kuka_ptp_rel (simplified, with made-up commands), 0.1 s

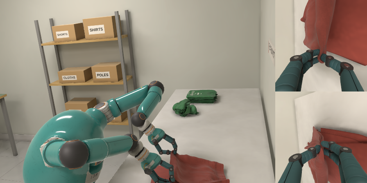R joints 136 73 -102 130 -122 63 87, 549 -126 114, 65 11 -75, -74 -16 -66, 0, tips 0 -8 143, 12 7 144, -12 8 145. L joints 129 62 -89 134 -118 91 -66, 502 116 113, 64 11 -76, -74 -16 -65, 0, tips 0 6 142, 12 -9 145, -12 -10 146. Torso joints 360. Base. Camera 844 -1153 809, -35 90 -27, 94 33 -11

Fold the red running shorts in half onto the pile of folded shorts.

R: PTP_REL {A1 -0.02, A2 0.28, A3 -1.14, A4 1.37, A5 -0.99, A6 -0.40, A7 1.59}
L: PTP_REL {A1 -0.57, A2 -0.99, A3 -0.46, A4 1.19, A5 -0.80, A6 0.80, A7 2.03}
